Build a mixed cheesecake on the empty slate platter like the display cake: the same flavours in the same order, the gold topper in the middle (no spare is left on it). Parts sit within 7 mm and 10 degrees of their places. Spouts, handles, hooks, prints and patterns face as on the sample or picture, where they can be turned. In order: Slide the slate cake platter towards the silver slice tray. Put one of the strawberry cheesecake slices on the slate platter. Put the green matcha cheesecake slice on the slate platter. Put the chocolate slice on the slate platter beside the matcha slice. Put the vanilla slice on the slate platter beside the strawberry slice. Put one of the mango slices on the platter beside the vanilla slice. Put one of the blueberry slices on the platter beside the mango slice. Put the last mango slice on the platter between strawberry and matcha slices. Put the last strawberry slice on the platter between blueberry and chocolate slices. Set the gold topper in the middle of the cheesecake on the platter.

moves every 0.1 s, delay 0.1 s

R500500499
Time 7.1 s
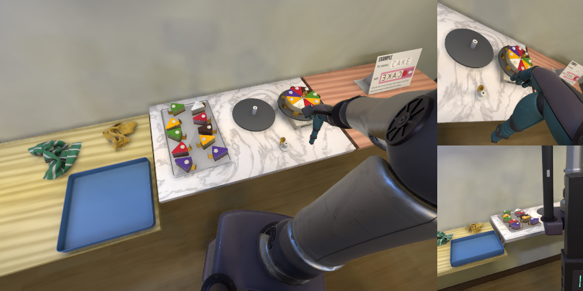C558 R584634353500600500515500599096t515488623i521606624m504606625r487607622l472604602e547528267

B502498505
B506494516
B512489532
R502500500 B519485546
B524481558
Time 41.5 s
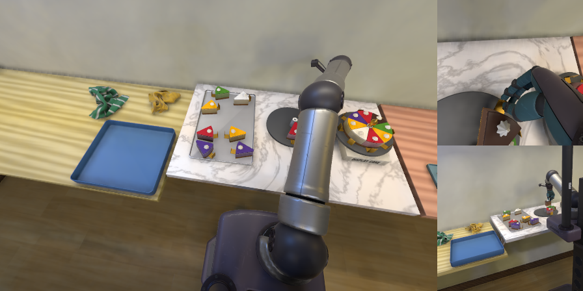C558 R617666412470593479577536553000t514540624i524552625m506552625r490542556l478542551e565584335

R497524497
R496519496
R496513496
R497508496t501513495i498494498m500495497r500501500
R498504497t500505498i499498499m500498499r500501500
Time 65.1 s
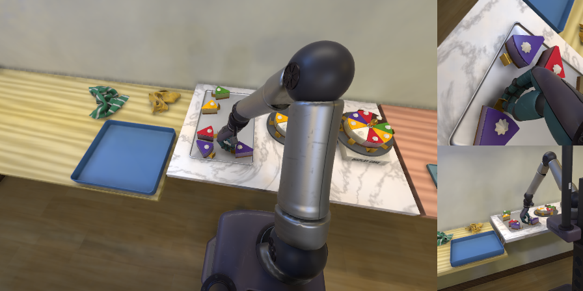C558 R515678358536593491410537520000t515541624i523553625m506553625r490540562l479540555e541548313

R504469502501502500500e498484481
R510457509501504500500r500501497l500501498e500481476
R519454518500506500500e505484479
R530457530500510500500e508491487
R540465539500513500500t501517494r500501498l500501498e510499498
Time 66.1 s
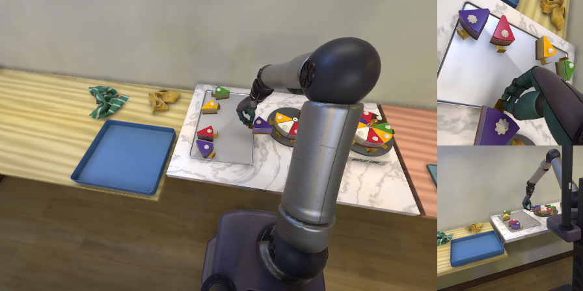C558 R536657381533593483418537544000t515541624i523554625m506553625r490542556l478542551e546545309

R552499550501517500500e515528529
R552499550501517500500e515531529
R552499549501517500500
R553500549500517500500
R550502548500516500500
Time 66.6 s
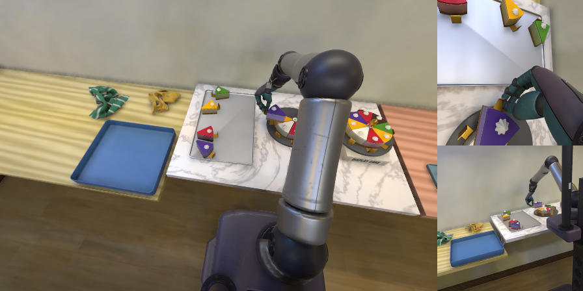C558 R557657401527593476430536562000t515541624i523553625m506553625r490543556l478542551e552556320

R547506545501515500500
R539511538501513500500
R531516528501510500500
R520515518500507500500
R511510509
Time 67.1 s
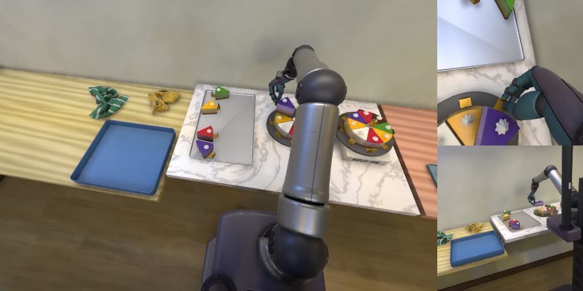C558 R572661417522593471443536574000t515541624i523553625m506553625r490543556l478542551e559573331

hold
R501501500501500499500
hold
R500499499
R500500499m500494497
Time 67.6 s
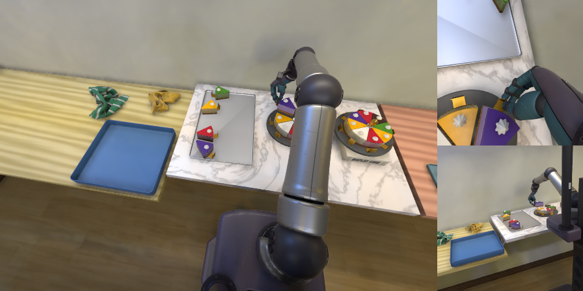C558 R574663419522593471445536575000t515541624i523553625m506553625r490543556l478542551e560578333

R500508499500499500500
R499517499501497499500
R500524498
R501527497
R502524496
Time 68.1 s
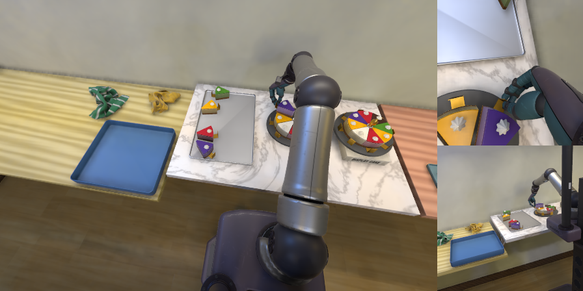C558 R574668419523593473443536574000t515541624i523553625m507553625r490543556l478542551e560579334

R503519495500500500500
R503512495
R502508496t501513495i499494498m499495498
R502504497t500504498i500498499m500498499
R501502497t500499500i500501500m500501500
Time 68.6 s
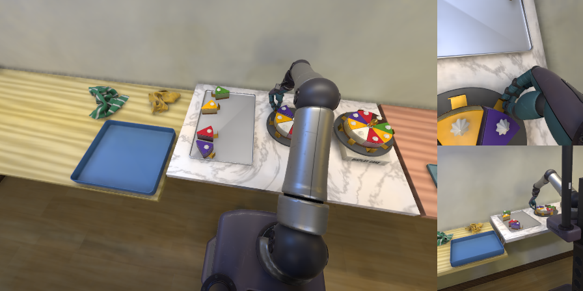C558 R575675417523593473443536574000t515541624i523554625m507553625r490543556l478542551e561582335

Rt500497500i500503500m500503500
Rt500498500i500504500m500504500
Rt500498500
Rt500498500i500501500r500499502l500499501
Rr501497503l501498505
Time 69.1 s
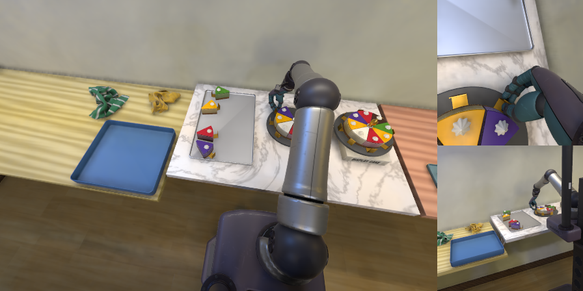C558 R575676417523593473443536574006t515537625i524558625m507557625r490543556l478542551e561582335

Rr500498506l500499504
R500494499r500499504l501498504
R498484499500502501500i500501500m499500500l501499504
R492479500500506501500r500500502l501499504
R483481501500512501500r500500502
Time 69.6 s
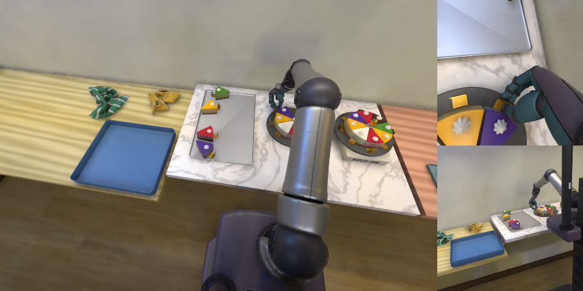C558 R575673417522593472444536575007t515536624i523558625m506558625r490540562l479539557e561581334

R474487503500518500500r500500502
R469492504500522500500r500500502
R466495504500524500500r500500502
R465497504500525500500r500500502
R465498504500526500500
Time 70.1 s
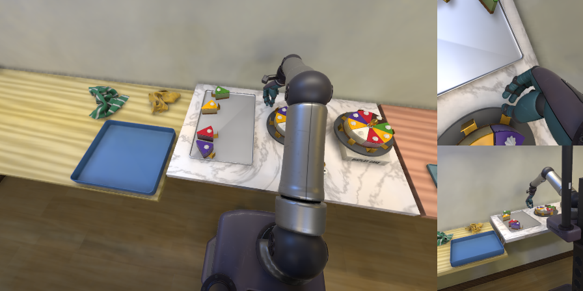C558 R564669419514593467465536587007t515536624i524558625m506558625r490540565l479539559e553576333

R464499504500526500500
R465499503500526500500
R465499503500525500500
R465499503500525500500e463505501
R465499503500525500500
